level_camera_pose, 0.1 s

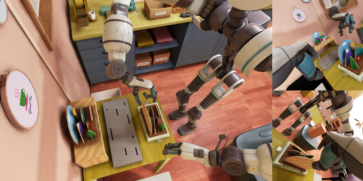R 70 831 456, 21 87 -45, 98 -17 12, 37, tips 21 19 153, 21 98 155, 9 55 91. L 192 856 194, -45 88 15, 88 46 -9, 60, tips 21 -18 153, 30 -98 155, 6 -98 154. Base. Camera 1039, 1 85 53, 100 -1 0
R518708364521587455598483512037t500500500i500500500m500500500 L548714298455588515588546491060t500500500i500500500m500500500 B500500500

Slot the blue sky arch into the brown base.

R517704374521587455598482512038m500499501 L548713298455588515588546491060m500501500
